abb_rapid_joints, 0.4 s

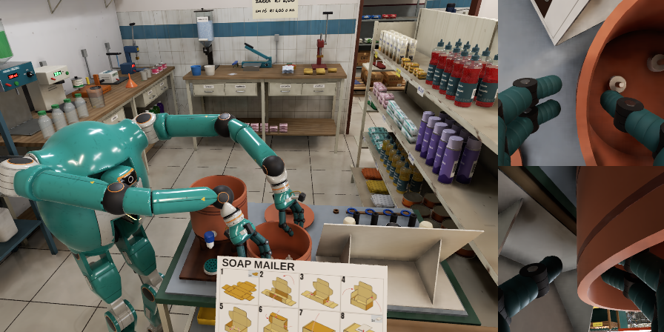R joints 96 -1 -70 30 52 -64 -33, 678 100 930, 58 -1 -81, 0 100 -1, 32, tips 0 -24 145, 12 24 146, -12 25 146. L joints 92 55 -88 61 -88 57 -63, 680 303 932, 38 -1 -93, -1 -100 1, 32, tips 0 25 145, 12 -24 146, -12 -25 146. Torso joints 478. Base. Camera 1123 -500 1666, -55 69 -47, 80 60 -4
T_ROB_R: MoveAbsJ [96.4,-0.7,-69.6,29.9,51.6,-64.0,-32.6], vmax, fine, tool0;
T_ROB_R: g_MoveTo 31.6;
T_ROB_R: Set_thumb [0.0,-24.4,145.4];
T_ROB_R: Set_index [11.5,24.0,146.5];
T_ROB_R: Set_middle [-11.5,24.7,146.3];
T_ROB_L: MoveAbsJ [92.0,54.5,-88.4,60.8,-87.6,57.4,-62.6], vmax, fine, tool0;
T_ROB_L: g_MoveTo 32.0;
T_ROB_L: Set_thumb [0.0,24.9,144.9];
T_ROB_L: Set_index [11.5,-23.7,146.4];
T_ROB_L: Set_middle [-11.5,-24.7,146.2];
Set_torso [478.2];
Set_base [0.0,0.0,0.0];

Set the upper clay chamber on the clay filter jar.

T_ROB_R: MoveAbsJ [96.2,-1.5,-69.5,28.2,51.6,-63.0,-33.3], vmax, fine, tool0;
T_ROB_R: g_MoveTo 30.8;
T_ROB_R: Set_thumb [0.0,-23.3,145.4];
T_ROB_R: Set_index [11.5,21.7,146.3];
T_ROB_R: Set_middle [-11.5,21.9,146.4];
T_ROB_L: MoveAbsJ [91.6,54.3,-88.5,60.6,-87.8,57.0,-62.5], vmax, fine, tool0;
T_ROB_L: g_MoveTo 31.0;
T_ROB_L: Set_thumb [0.0,23.1,145.4];
T_ROB_L: Set_index [11.5,-21.4,146.6];
T_ROB_L: Set_middle [-11.5,-22.0,146.3];
Set_base [-0.1,0.2,0.0];
